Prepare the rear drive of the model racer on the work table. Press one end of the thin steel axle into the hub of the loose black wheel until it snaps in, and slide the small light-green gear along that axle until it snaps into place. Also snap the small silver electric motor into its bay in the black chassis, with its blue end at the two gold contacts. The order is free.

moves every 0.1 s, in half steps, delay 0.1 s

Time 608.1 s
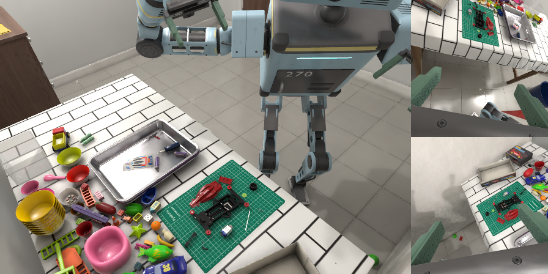C544 R494576417538559428408512462110e444608488 L612613398423561481458473587110e707550457

hold
R501514491497498493500
R506534477495496482500
R508560457497496469500
R511578442500498461495
R512586433506500460500
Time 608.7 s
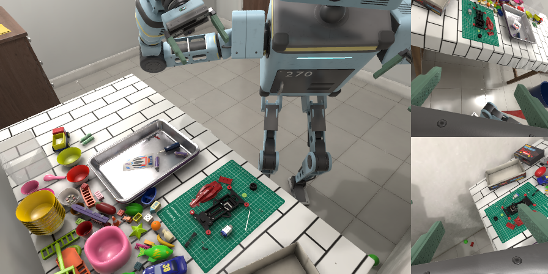C544 R496588409550548428414529459105e445627482 L612613398423562481458473586110e707550457

R514588427511506464484
R513586424518512471500
R513584421526516477476
R511574427527518485500
R508558442523516494500
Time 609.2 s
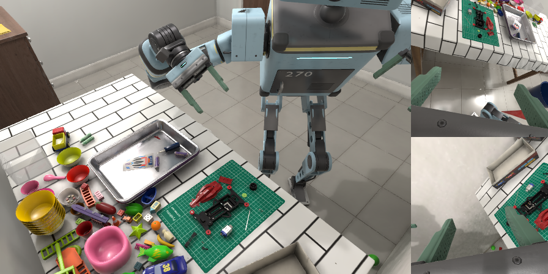C544 R499611388555546431422557476067e447636480 L612613398423562481457473586110e707550457

R506544453521516498500
R503542453522516500479e489450480
R502542455520518502500e503484453
R501540457521518505500e514520437
R502540458522518508500e523536428
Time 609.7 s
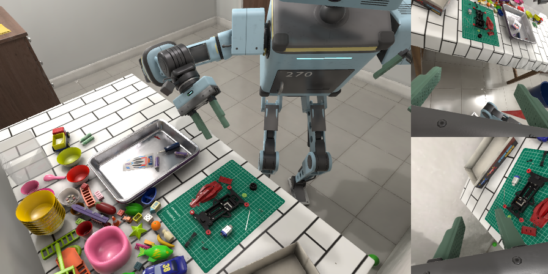C544 R500623375545560434420560500046e447629472 L612613398423562481457473586110e707550457

R505544455523518509488e526528423
R506556446527526514500e535522410
R504568435531532522500
R504576430530536528500
R504576435526538533500
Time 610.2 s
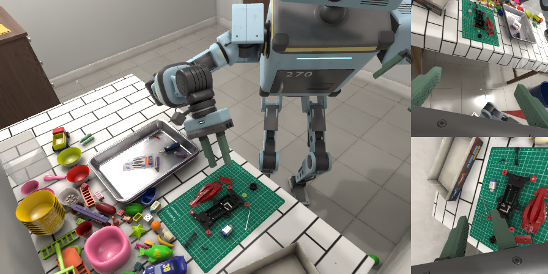C544 R501639359518581444416543535034e457636446 L612613398423562481457473586110e707550457

R500576440520538538500
R498578443513536541500
R497582444505534542500
R495580451498532545500e550502452
R496566463493524539500e534490465
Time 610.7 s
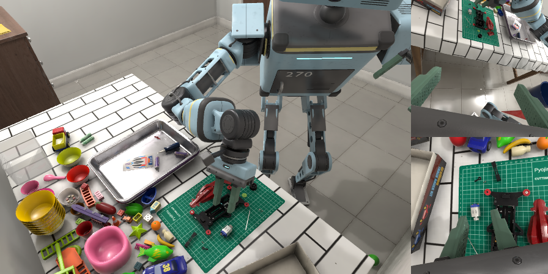C544 R501660343469584455425507565034e473638427 L612613398423562481457473586110e707550457

R495546475491514528500e520486478
R496530485494508515500e513494487
R497514493498504506500e505492493
hold
hold
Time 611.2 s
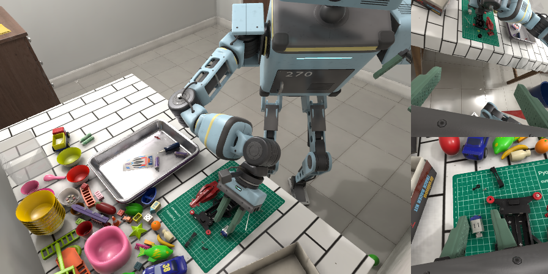C544 R500667339454577455429500571034e477635423 L612613398423561481458473586110e707550457

R500502500500500500500
hold
hold
R502508497500498500500
R504514491498496499500
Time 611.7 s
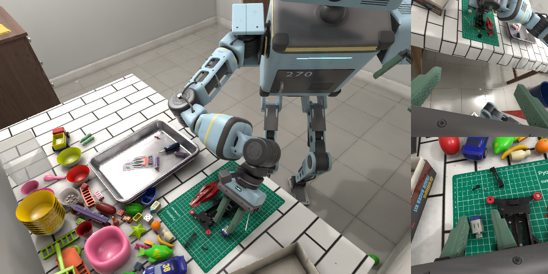C544 R500668339454576455429500571034e477635423 L612613398423561481458473586110e707550457

R504516491
R503514492501498498500
R502510497
R501506498
R501504498
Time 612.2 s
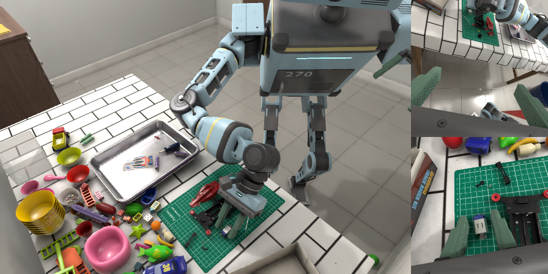C544 R501671338456577454428500569034e478636423 L612613398423561481458473586110e707550457

hold
R500502500
R500502500500500500466
R500500500
hold
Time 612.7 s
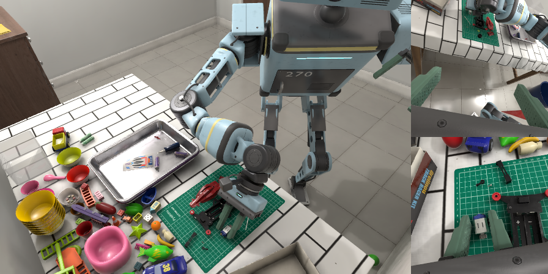C544 R501672337456577454428500569019e478637423 L612613398423561481458473586110e707550457

hold
hold
hold
R500484507500490500500
R500468514500478500500
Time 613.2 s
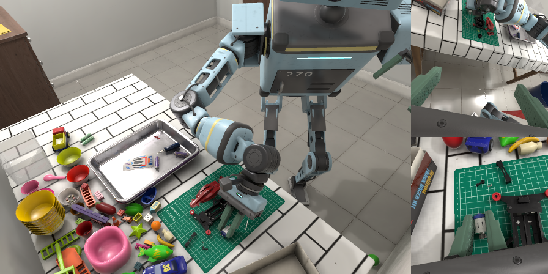C544 R501671338456577454427500569018e478637423 L612613398423561481458473586110e707550457

R501468523498460499500
R505478525500446500500
R505486525500440500500
R506490526500438500500
R508494527500438500500
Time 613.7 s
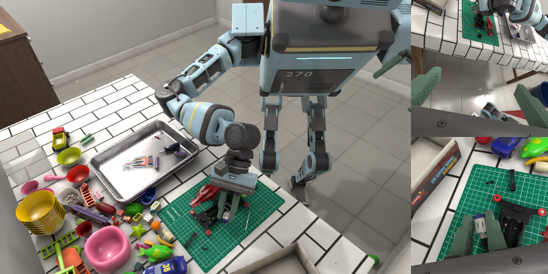C544 R503665345484576438403500525018e462633437 L612613398423561481458473586110e707550457

R508496527501438498500
R507498529501438498500
R506500531500438500500e466476549
R506502531500438500500
R506504531500442500500
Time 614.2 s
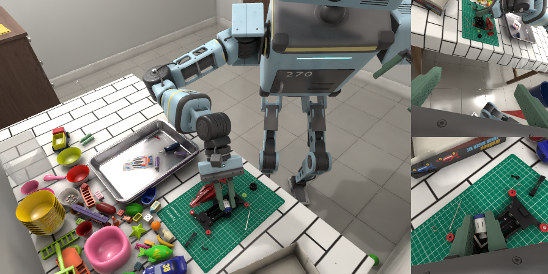C544 R505664352517577438404500473018e454628449 L612613398423561481458473587110e707550457

R505508525500452500500
R504508519500464500500
R501508513500478500500
R501508506
hold
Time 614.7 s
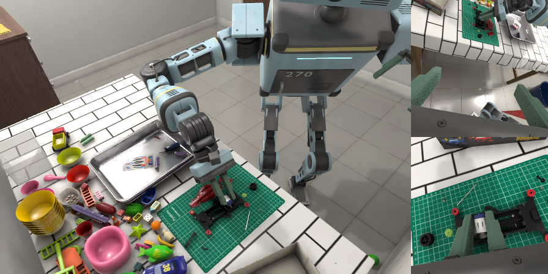C544 R506666357537576447418500442018e451627455 L612613398423561481458473586110e707550457

hold
hold
R499502502502498501500
R501504503502496501500
R502508501500496500500
R502510501500496500500
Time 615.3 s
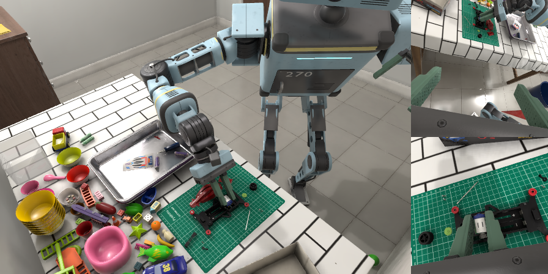C544 R506667358537577448419500441018e451627455 L612613398423561481458473586110e707550457

R500510500
R500510500
R500508500
R500506500
R499506502
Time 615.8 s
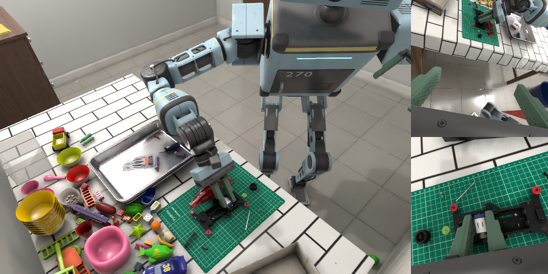C544 R506669358538577449420500440018e451628455 L612613398423561481458473586110e707550457

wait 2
R500502500
hold
R500502500502500501510
R500502500502500501507
hold
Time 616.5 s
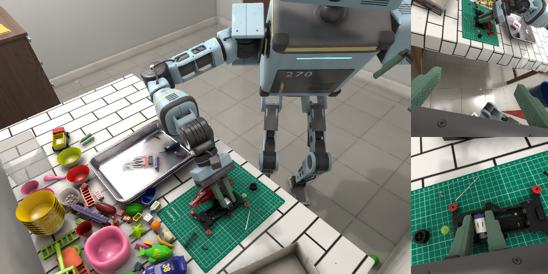C544 R506670358538577449420500440019e451628455 L612613398423561481458473586110e707550457

hold
R500496500
R501490498
R501488498
R501490498
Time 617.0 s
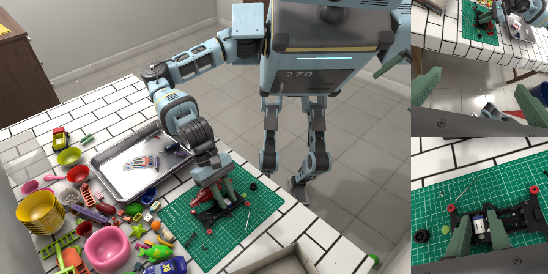C544 R506669358538577449420500440025e451628455 L612613398423561481458473586110e707550457

R500494500
hold
hold
R500500500500500500475
hold
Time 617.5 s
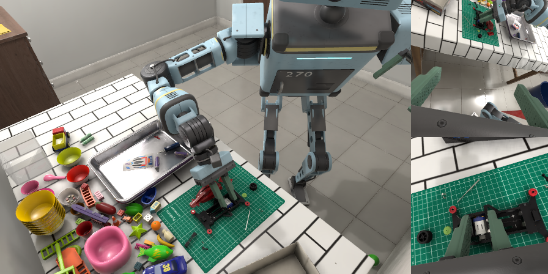C544 R506668358538577449420500440025e451627455 L612613398423561481458473586110e707550457

hold
hold
hold
R500504500
R500508500
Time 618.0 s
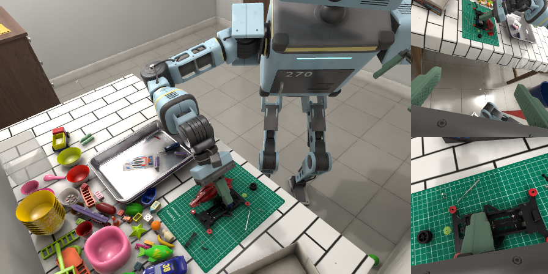C544 R506668358538577449420500440000e451628455 L612613398423561481458473586110e707550457

R500512500
R501512498
R500516500502500501500
R500520500
R500524500503500502500
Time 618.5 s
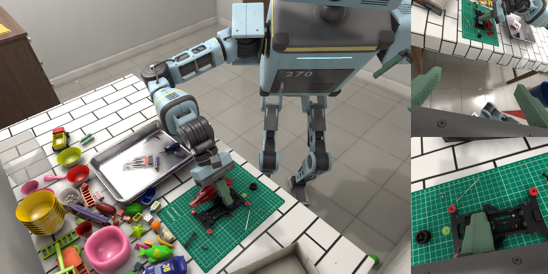C544 R506669358538577449420499440000e451628455 L613613399423561481458473587110e707550457

R500528500
R500534500505500503500
R500538500
hold
hold
R500518500504500501500
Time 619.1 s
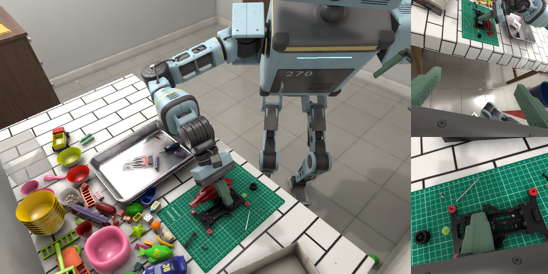C544 R506669358537577448420498440000e451628455 L613612399423561481458473587110e707550457

R501498498502502501500
R507486490506508502500
R515478479515514503510e519488455
R517482475528524505509
R515488474539534507517
